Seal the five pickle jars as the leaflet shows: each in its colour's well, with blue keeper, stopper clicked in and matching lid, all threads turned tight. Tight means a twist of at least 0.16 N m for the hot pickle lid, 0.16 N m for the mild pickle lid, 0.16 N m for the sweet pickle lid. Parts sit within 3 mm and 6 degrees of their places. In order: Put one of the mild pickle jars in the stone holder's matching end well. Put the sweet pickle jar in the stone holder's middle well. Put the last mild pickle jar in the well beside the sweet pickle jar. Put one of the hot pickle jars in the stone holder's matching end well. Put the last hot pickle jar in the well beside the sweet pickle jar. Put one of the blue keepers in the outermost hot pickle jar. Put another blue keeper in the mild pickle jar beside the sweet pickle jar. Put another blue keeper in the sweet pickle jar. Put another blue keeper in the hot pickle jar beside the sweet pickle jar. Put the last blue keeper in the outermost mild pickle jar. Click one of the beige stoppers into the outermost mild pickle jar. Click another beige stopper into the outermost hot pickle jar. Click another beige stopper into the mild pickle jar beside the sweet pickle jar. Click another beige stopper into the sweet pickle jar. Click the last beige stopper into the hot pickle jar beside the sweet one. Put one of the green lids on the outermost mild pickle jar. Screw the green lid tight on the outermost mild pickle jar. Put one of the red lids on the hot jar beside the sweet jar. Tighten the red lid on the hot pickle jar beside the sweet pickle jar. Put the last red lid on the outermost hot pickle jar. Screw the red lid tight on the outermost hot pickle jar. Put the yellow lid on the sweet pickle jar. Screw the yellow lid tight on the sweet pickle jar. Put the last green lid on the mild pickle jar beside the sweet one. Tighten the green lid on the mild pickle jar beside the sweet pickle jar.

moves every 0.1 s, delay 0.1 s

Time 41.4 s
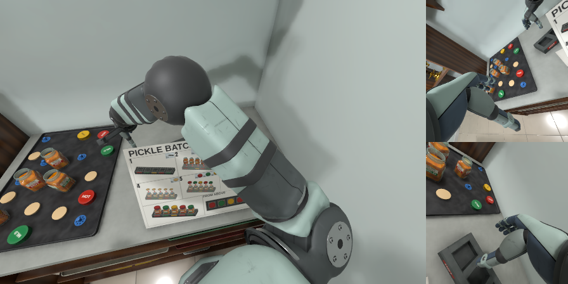C549 R420615354500600500433500574073t512496605i517582605m504582606r489582602e489531301 L405579259500600501563500422081t513510603i518411604m503411605r489410602e406527176 E461549

R465499456500496500500e486514494
R466501457500496500500e484518493
R469505461500496501500e483521493
R475510468500497501500e483523494
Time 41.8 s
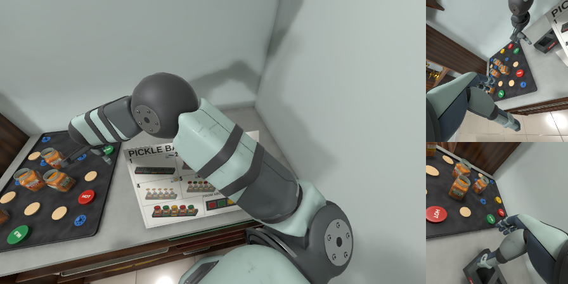C549 R404615336501600500428500570073t513496605i517582605m504582606r489582602e484536298 L405579259500600501563500422081t513510603i518411604m503411605r489410602e406527176 E461549

R484513479500498500500e488521498
R493513490500498500500e492517503
R499508497e496511504
hold
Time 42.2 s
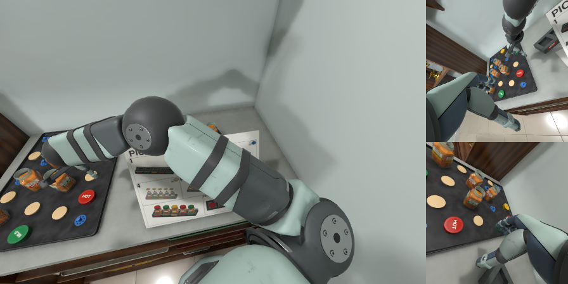C549 R396620326500600500426500567073t513496605i517582605m504582606r489582602e479544298 L405579259500600501563500422081t513510603i518411604m503411605r489410602e406527176 E461549

hold
hold
hold
hold
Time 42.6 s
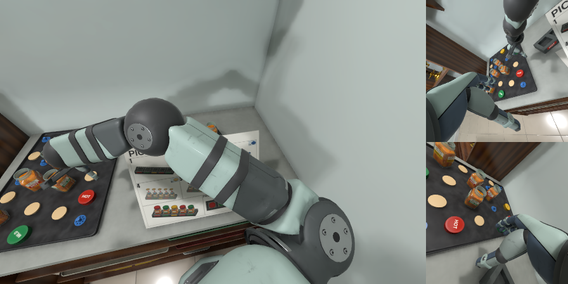C549 R396621326500600500425500567073t513496605i517582605m504582606r489582602e479545298 L405579259500600501563500422081t513510603i518411604m503411605r489410602e406527176 E461549

R502500500
R503500501
hold
R502499500
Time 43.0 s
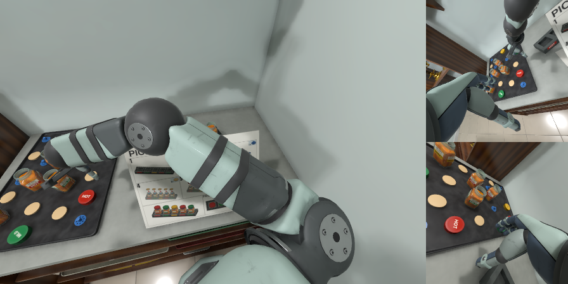C549 R396621326500600500425500567073t513496605i517582605m504582606r489582602e479545298 L405579259500600501563500422081t513510603i518411604m503411605r489410602e406527176 E461549

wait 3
Re500507507
Re501510511
R502499501e501512512
Re500510508
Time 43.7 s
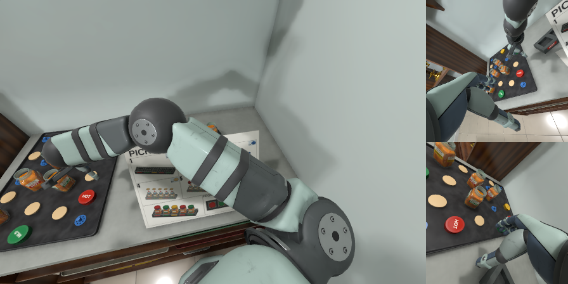C549 R396621326500600500425500567073t513496605i517582605m504582606r489582602e480547301 L405579259500600501563500422081t513510603i518411604m503411605r489410602e406527176 E461549

hold
R501498499
hold
hold
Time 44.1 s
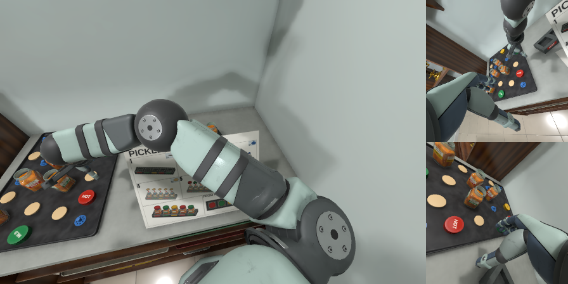C549 R396621326500600500425500567073t513496605i517582605m504582606r489582602e480549303 L405579259500600501563500422081t513510603i518411604m503411605r489410602e406527176 E461549

hold
B501502501
B505508502
B510519505
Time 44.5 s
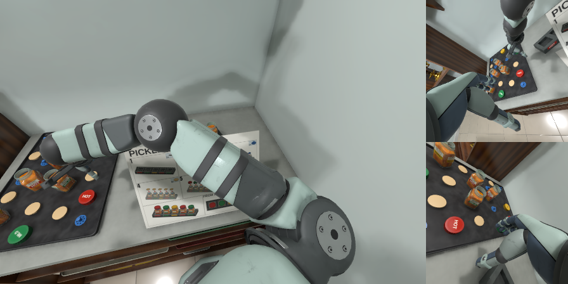C549 R396621326500600500425500567073t513496605i517582605m504582606r489582602e480549303 L405579259500600501563500422081t513510603i518411604m503411605r489410602e406527176 E461549

B516530509
B521539512
B526547514
B529554516
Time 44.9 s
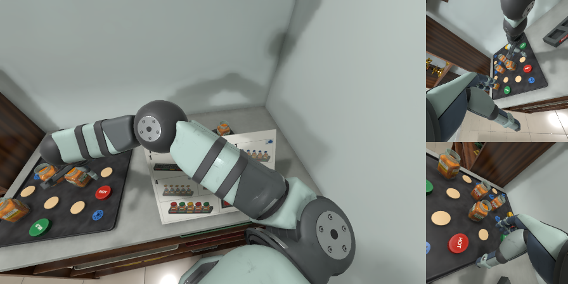C549 R396621326500600500425500567073t513496605i517582605m504582606r489582602e482549303 L405579259500600500563500422081t513510603i518411604m503411605r489410602e407527177 E461549

B531558517
B533560518
B532560517
B531559517
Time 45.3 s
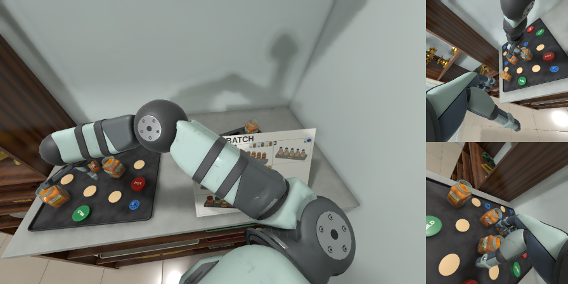C549 R396621326500600500425500567073t513496605i517582605m504582606r489582602e484549303 L405579259500600501563500422081t513510603i518411604m503411605r489410602e409527177 E461549

B529555516
B526548515
B522541512
B518532509
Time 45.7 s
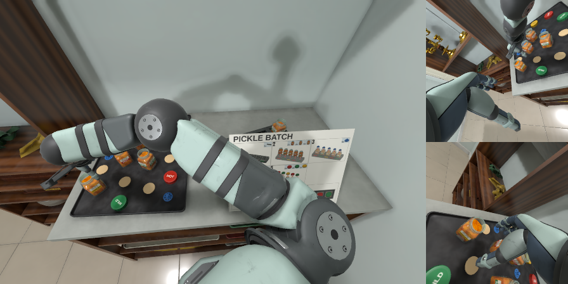C549 R397621326501600500425500567073t513496605i517582605m504582606r489582602e484548304 L406579259500600501563500422081t513510603i518411604m503411605r489410602e410527177 E461549

B512521506
B506511504
hold
hold
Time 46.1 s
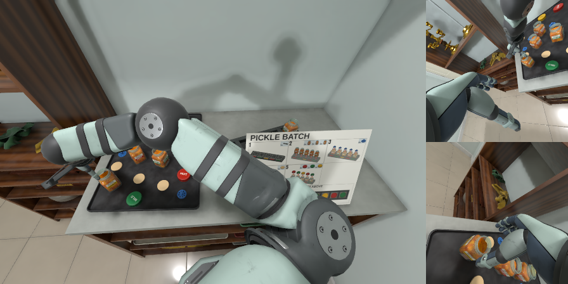C549 R397621327501600500426500567073t513496605i517582605m504582606r489582602e482548303 L406579259500600501563500422081t513510603i518411604m503411605r489410602e408527177 E461549

hold
hold
hold
hold
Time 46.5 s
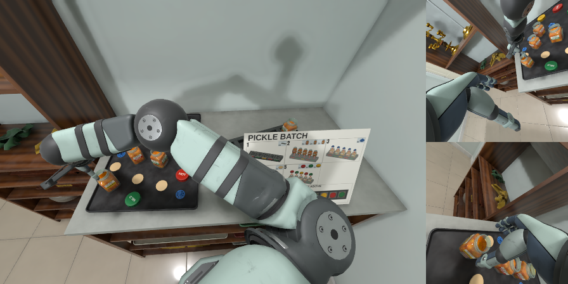C549 R396621326500600500425500567073t513496605i517582605m504582606r489582602e480548303 L405579259500600501563500422081t513510603i518411604m503411605r489410602e406527176 E461549

hold
hold
hold
hold
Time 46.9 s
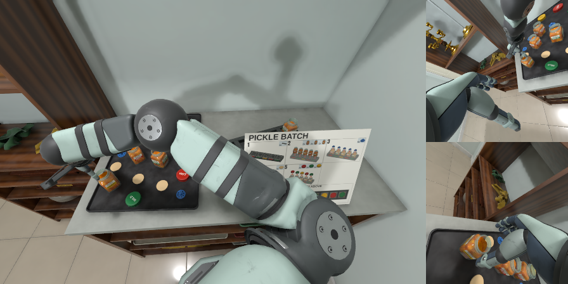C549 R396621326500600500425500567073t513496605i517582605m504582606r489582602e480549303 L405579259500600501563500422081t513510603i518411604m503411605r489410602e406527176 E461549

R501509503500501500500
R500519507
R500528508500501500500
R501532506500501501500
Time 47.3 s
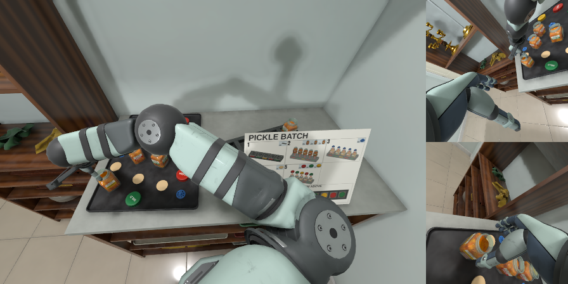C549 R396626329500600500426500567073t513496605i517582605m504582606r489582602e479551303 L405579259500600501563500422081t513510603i518411604m503411605r489410602e406527176 E461549

R502534503
R501530501
R501523500
R502515499
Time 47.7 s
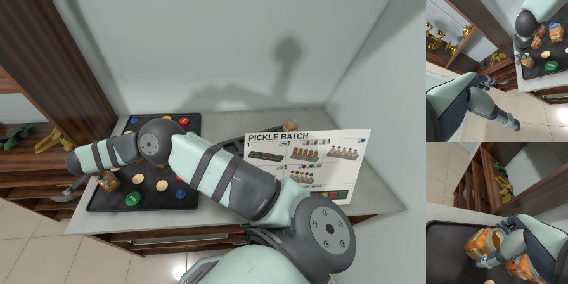C549 R396640329500600500427500568073t513496605i517582605m504582606r489582602e477560304 L405579259500600501563500422081t513510603i518411604m503411605r489410602e406527176 E461549

R502508500
hold
R502500500
hold
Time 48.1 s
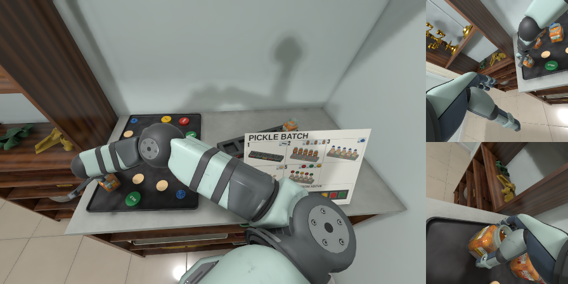C549 R396643330500600500427500568073t513496605i517582605m504582606r489582602e476563304 L405579259500600501563500422081t513510603i518411604m503411605r489410602e406527176 E461549

hold
R501499499
Rt500501500i500499500m500499500r500498500
Rt500505500i500495500m500496500r500495500
hold
Rt500504500i500496500m500495500r500495500
R502499500t500504500i500495500m500495500r500495500
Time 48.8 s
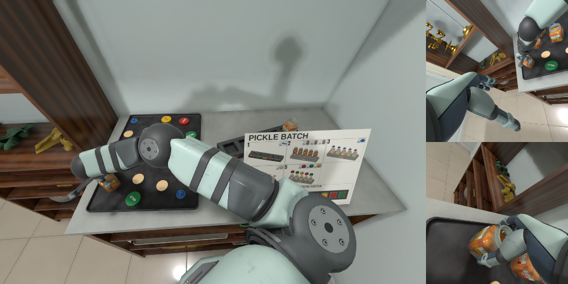C549 R396643329500600500427500568064t513501605i517577605m504578606r489578602e476563304 L405579259500600501563500422081t513510603i518411604m503411605r489410602e406527176 E461549

Rt500504500i500495500m500495500r500495500
Rt500504500i500495500m500495500r500495500
Rt500504500i500501500m500495500r500495500
Rt500504500m500495500r500495500
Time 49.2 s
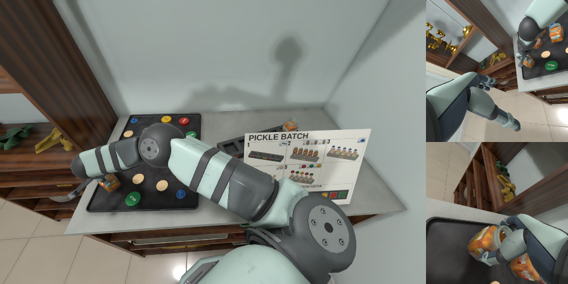C549 R396643330500600500427500568055t513505605i517572605m504573606r489572602e476563304 L405579259500600501563500422081t513510603i518411604m503411605r489410602e406527176 E461549

Rt500499500i500499500m500500499
Rt500508500i500494500m500498499r500499500
Rt500517499i500489500m500496499r500498500
R502498500t501523497i500488499m500494499r500497500
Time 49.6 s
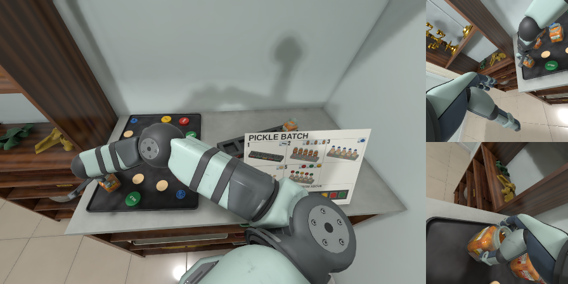C549 R396643330500600500427500568053t513506605i517571605m504572605r489570602e476563304 L405579259500600501563500422081t513510603i518411604m503411605r489410602e406527176 E461549

R502493500r500496500
R501485500t501522497i500487499m500492499
R501472500
R502461500500501500500
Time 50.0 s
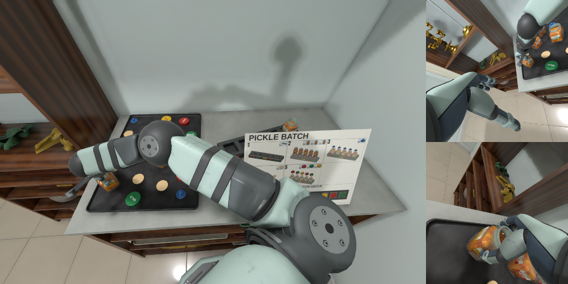C549 R396640329500600500427500568051t514508605i518571605m504571605r489569602e477561304 L405579259500600501563500422081t513510603i518411604m503411605r489410602e406527176 E461549

R505451501500506500500r501496499
R509447503500512500500
R520452511500516500500
R533462518500517500500
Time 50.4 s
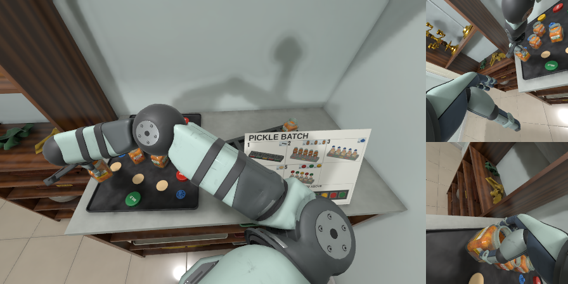C549 R398620330500600500435500576051t514507605i518571605m504571605r490569602e479550302 L405579259500600501563500422081t513510603i518411604m503411605r489410602e406527176 E461549

R544477526500517500500e522478518
R549489529500517500500e524485523
R551496529500518499500e524490522
R551497529500518499500t499522497
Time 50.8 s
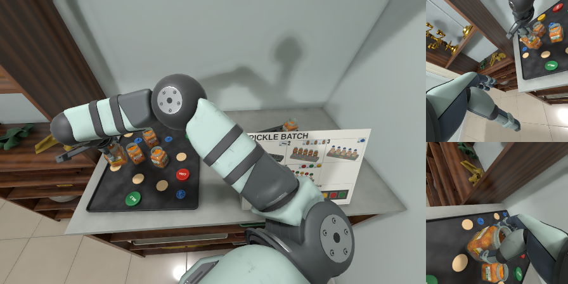C549 R415613341499600500456500590051t514507605i518571605m504571605r490569602e488541308 L405579259500600501563500422081t513510603i518411604m503411605r489410602e406527176 E461549

R550497528500518500500
R550497528501517500500
R550497528501517500500
R551497528500517499500
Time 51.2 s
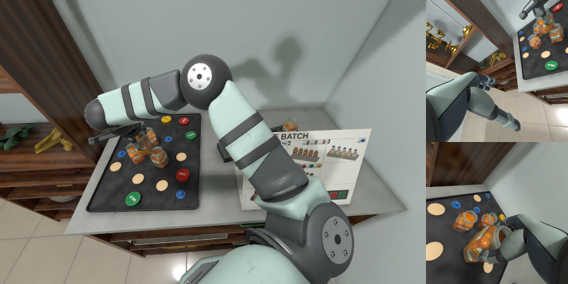C549 R436612353499600500480500598051t514507605i518570605m504571605r490569602e499536316 L405579259500600501563500422081t513510603i518411604m503411605r489410602e406527176 E461549

R552498527500518499500e523492510
R552498526500518500500e522491507
R552498523500518500500e521489504
R553497522500518500500e522491505
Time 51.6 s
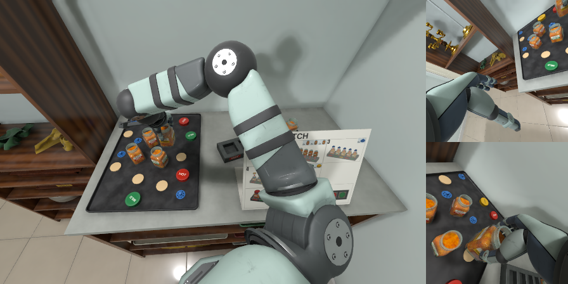C549 R457612364499600500505500600051t514507605i518570605m504571605r490569602e509533321 L405579259500600501563500422081t513510603i518411604m503411605r489410602e406527176 E461549

R554497521500517500500e522491503
R555498519500517499500e521493502
R556498517500518499500e522495504
R556498516500518500500e522495503
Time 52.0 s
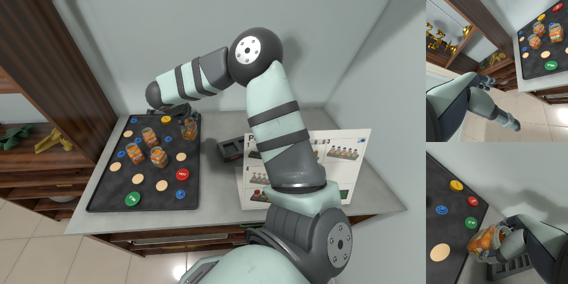C549 R479612373500600500530500595051t514507605i518570605m504571605r490569602e519529322 L405579259500600501563500422081t513510603i518411604m503411605r489410602e406527176 E461549

R555498515500517500500t498522497e521494501
R556498513500518500500
R556498511500518499500e521497502
R557499510500518499500e519496500
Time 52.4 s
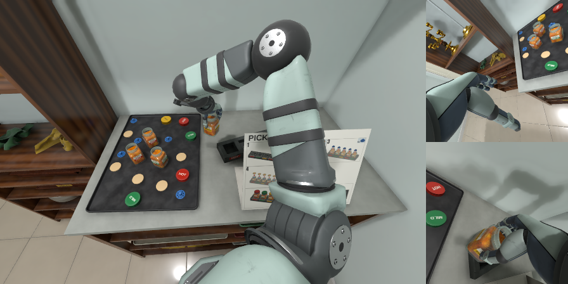C549 R502611379499600500554500584051t513507605i518570606m504571605r490569602e529527324 L405579259500600501563500422081t513510603i518411604m503411605r489410602e405527176 E461549

R556498509500517500500e521498500
R556498508500517500500
R557499507500518500500e520501501
R557498507500518500500e515499499
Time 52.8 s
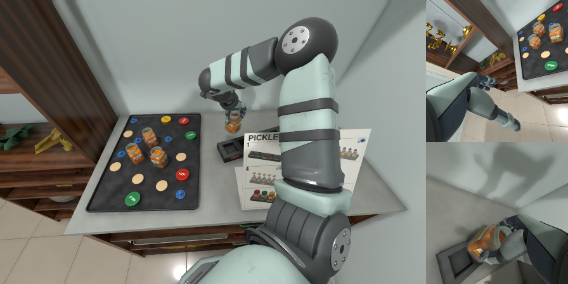C549 R525612383500600500573501568051t512507605i518570606m504571605r490569602e539526324 L405579259500600501563500422081t513510603i518411604m503411605r489410602e405527176 E461549

R556498507500517499500
R555498507500517499500
R551498507501516499500
R545498505501514500500t501522497r500496500
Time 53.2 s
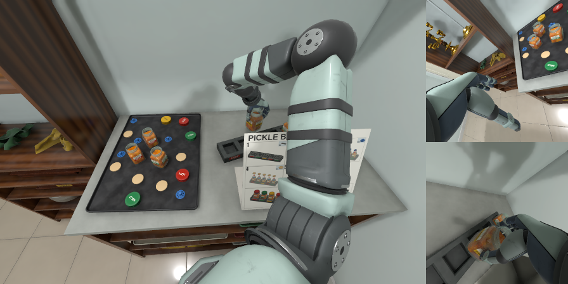C549 R548612386500600500588500548051t512507605i518570606m504571605r490569602e547527324 L405579259500600501563500422081t513510603i518411604m503411605r489410602e405527176 E461549

R534498503500511500500
R522498502500507500500
R510498500
R503498499
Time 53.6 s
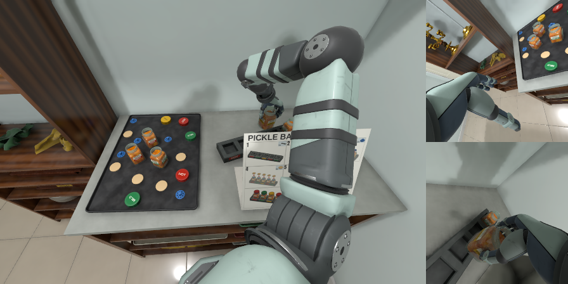C549 R561612388499600500594500535051t513507605i518570606m504571605r489569602e552529325 L405579259500600500563500422081t513510603i518411604m503411605r489410602e405527176 E461549

hold
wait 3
R499498498
R498498497
hold
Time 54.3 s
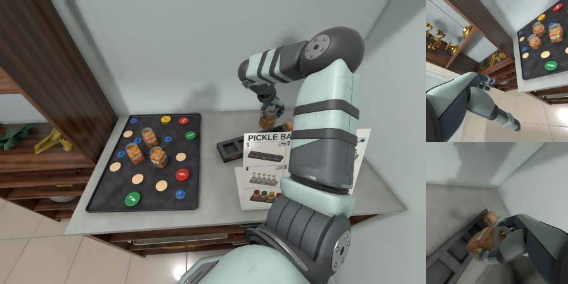C549 R561612388500600500593500536051t513507605i518570606m504571605r489569602e552529325 L405579259500600500563500422081t513510603i518411604m503411605r489410602e405527176 E461549

hold
hold
R500509499500501500500
R500522500
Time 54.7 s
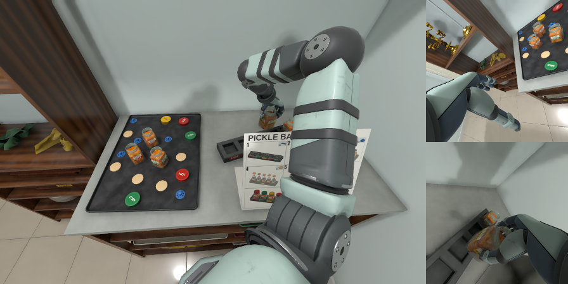C549 R561612388500600500593500536051t513507605i518570606m504571605r489569602e552529325 L405579259500600500563500422081t513510603i518411604m503411605r489410602e405527176 E461549

R499535501
R499540502500501500500
R499537501
R500529500
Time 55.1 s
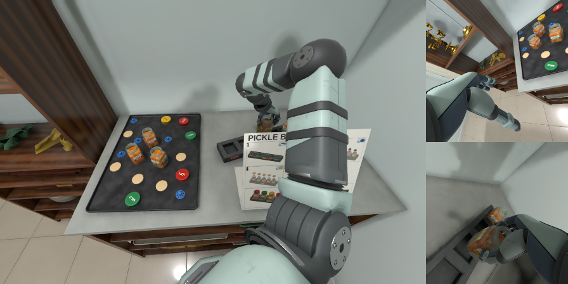C549 R560625389500600500594500534051t513507605i518570606m504571605r489569602e550536330 L405579259500600500563500422081t513510603i518411604m503411605r489410602e405527176 E461549

R500520498
R500514498
R500510498
R500510498
